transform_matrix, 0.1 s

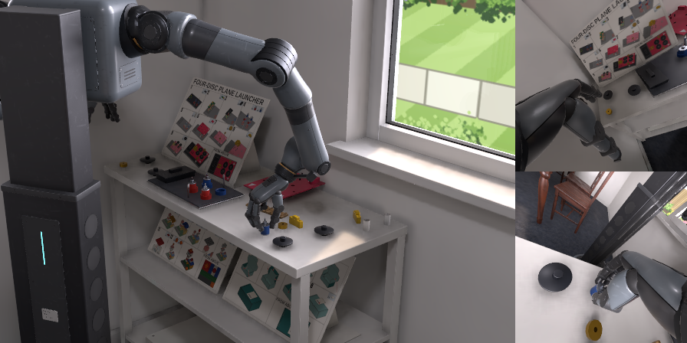R 194 -450 29, 0 0 -100, -62 79 0, 17, tips 17 31 123, 25 63 125, 6 64 124, -13 41 60. L 419 180 194, 0 0 -100, -94 34 0, 96, tips 17 13 122, 29 -106 123, 6 -107 125, -18 -107 121. Base. Camera -1542 -1036 849, 89 31 -34, 33 -94 0
right matrix: -0.785 -0.619 -0.003 0.194 -0.619 0.785 -0.002 -0.450 0.004 0.001 -1.000 0.029; gripper: 0.017; thumb: 0.017 0.031 0.123; index: 0.025 0.063 0.125; middle: 0.006 0.064 0.124; ring: -0.013 0.041 0.060
left matrix: -0.341 -0.940 -0.005 0.419 -0.940 0.341 -0.001 0.180 0.003 0.004 -1.000 0.194; gripper: 0.096; thumb: 0.017 0.013 0.122; index: 0.029 -0.106 0.123; middle: 0.006 -0.107 0.125; ring: -0.018 -0.107 0.121
base: 0.000 0.000 0.000

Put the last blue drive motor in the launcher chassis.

right matrix: -0.785 -0.619 -0.003 0.194 -0.619 0.785 -0.002 -0.450 0.004 0.001 -1.000 0.032; gripper: 0.002; thumb: 0.018 0.040 0.121; index: 0.024 0.058 0.123; middle: 0.006 0.061 0.123; ring: -0.013 0.042 0.057
